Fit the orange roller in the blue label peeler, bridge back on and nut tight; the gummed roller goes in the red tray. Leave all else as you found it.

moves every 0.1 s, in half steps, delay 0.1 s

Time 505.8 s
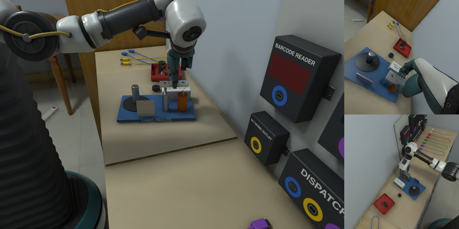C536 R502578401500600500494500600024t516528624i524566625m506566625r490542556l478542551e428535370

R498506502
R496508500500502500500
R496508500
R496508500
R498508502
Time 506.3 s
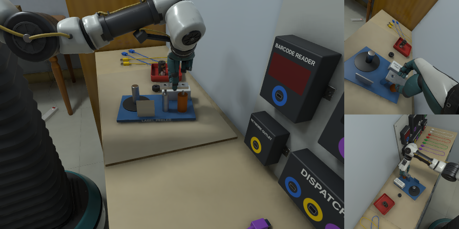C536 R502581401500600500496500600024t516528624i524566625m506566625r490542556l478542551e428536370

R498508502
R496506502
R496508500
R496508502
R498508502
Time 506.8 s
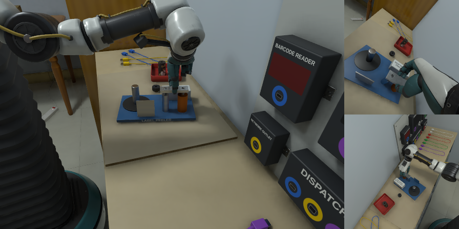C536 R502584401499600500496500600024t516528624i524566625m506566625r490542556l478542551e428536370

R498506502
R496504502
hold
hold
hold
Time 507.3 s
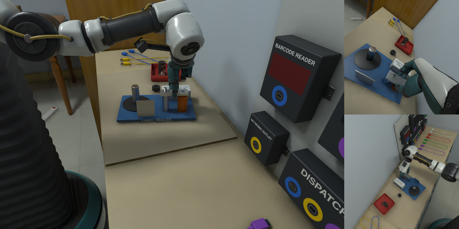C536 R502586401500600500496500600024t516527624i524566625m506566625r490542556l478542551e428536371

Rt501508498i499496499m500496499
Rt500501500i500499500m500499500
Rt500498500i500502500m500502500
Rt500497500i500504500m500504500
Rt500493500i500508500m500508500r500499502l500499501
Rt500490500i500510500m500510500r500497503l501498504
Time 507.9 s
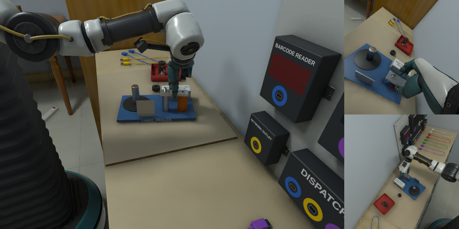C536 R502586401500600500496500600032t516523624i523570625m507570625r490542556l478542551e428536371

Rt500492500r500499506l500499503
Rr500499504l501498505
Rt500499500l500500503
Rr500500502l500500503
Rr500500502l500500502
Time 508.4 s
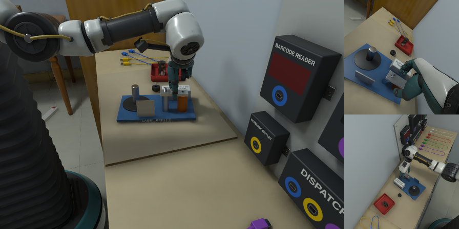C536 R502586401500600500496500600048t515515624i523578625m507578625r490540563l478540558e428536371

Rr500500502
R498488500r500500502
R498474500r500500502l501500501
R493458507r500500502
R484454525
R473460552l500499501
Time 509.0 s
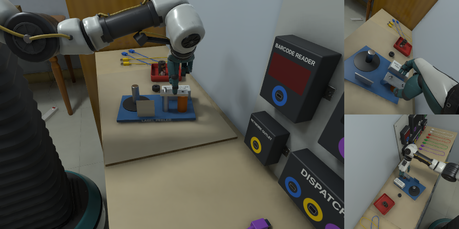C536 R501580403500600500496500600048t515515624i523578625m507578625r490540566l479540559e427537370

R459478581
R449498604
R446518610
R450534606500502500500
R454550592
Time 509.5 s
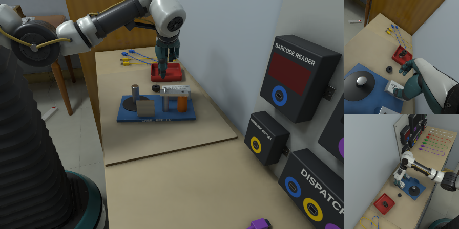C536 R490581427499600500496500600048t515515624i523578625m507578625r490540566l479539560e419544384

R463558573
R476562548
R486554525
R493538509
R496520504
